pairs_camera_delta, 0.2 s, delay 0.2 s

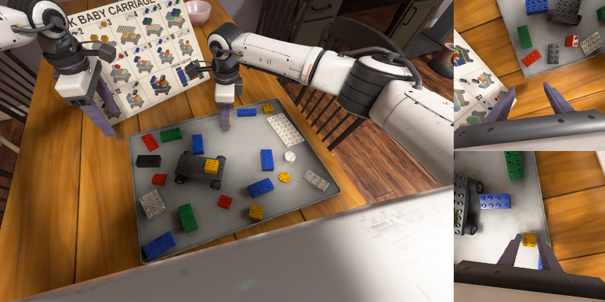R -4 -97 669, 0 55 84, 3 -84 55, 44. L -315 -85 566, 0 55 84, 15 83 -54, 74. Base. Head -14 57. Camera 1290, 0 -55 -84

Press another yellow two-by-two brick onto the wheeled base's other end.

R: position x=+0 y=+0 z=+0 grip=-44 | base forward=+0 left=+0 turn_left=+0.0
